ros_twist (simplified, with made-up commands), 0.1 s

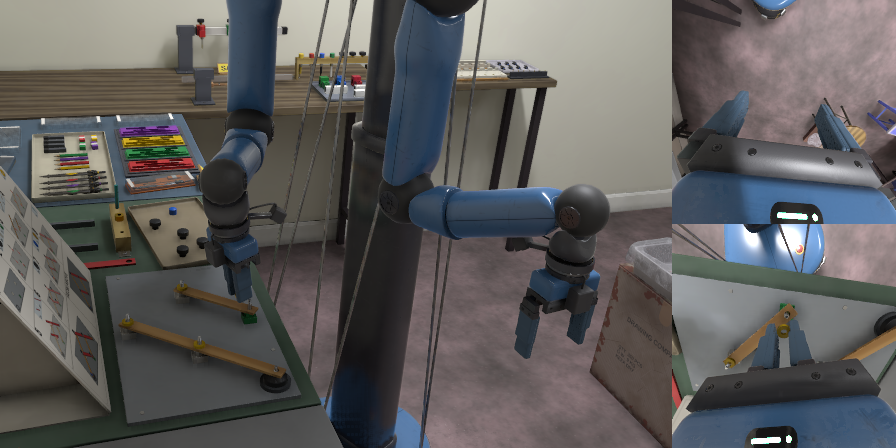R 290 9 875, -16 2 -99, 15 99 -1, 18. L 80 499 938, 0 0 -100, -94 34 0, 94. Base. Camera 1044 894 1604, -67 -59 -45, -69 72 7

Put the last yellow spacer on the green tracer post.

right_twist: {linear: {x: -0.003, y: 0.014, z: -0.008}, angular: {x: 0.00, y: 0.00, z: 0.00}}
right_gripper: {position: 0.012}
left_twist: {linear: {x: 0.000, y: 0.000, z: 0.000}, angular: {x: 0.00, y: 0.00, z: 0.00}}
left_gripper: {position: 0.094}
cmd_vel: {linear: {x: 0.000, y: 0.000}, angular: {z: 0.00}}
